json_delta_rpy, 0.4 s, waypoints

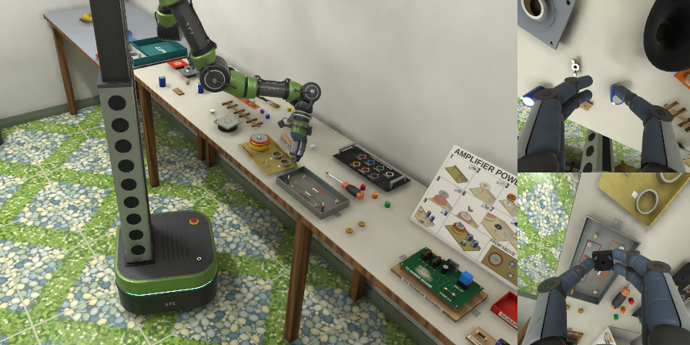R 517 -322 131, 0 0 -100, 57 82 0, 24, tips 0 -21 146, 12 20 146, -12 20 146. L 240 583 114, 0 0 -100, 82 -57 0, 32, tips 0 25 146, 12 -24 147, -12 -24 147. Base. Camera 46 -1742 1101, 18 79 -58, 98 -20 4

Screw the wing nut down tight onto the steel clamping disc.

{"right": {"position": {"x": 0.1, "y": -0.1, "z": 0.0}, "grip": 0.07, "thumb": {"thumb_x": 0.0, "thumb_y": 11.9, "thumb_z": -3.6}, "index": {"index_x": 0.0, "index_y": -10.3, "index_z": -3.5}, "middle": {"middle_x": 0.0, "middle_y": -10.3, "middle_z": -3.5}}, "left": {"position": {"x": -54.9, "y": 35.5, "z": 3.9}, "rotation": {"roll": -0.2, "pitch": -0.1, "yaw": 6.0}, "grip": 0.26, "thumb": {"thumb_x": 0.0, "thumb_y": 0.3, "thumb_z": 0.1}, "index": {"index_x": 0.0, "index_y": -0.3, "index_z": 0.0}, "middle": {"middle_x": 0.0, "middle_y": 0.3, "middle_z": -0.5}}}
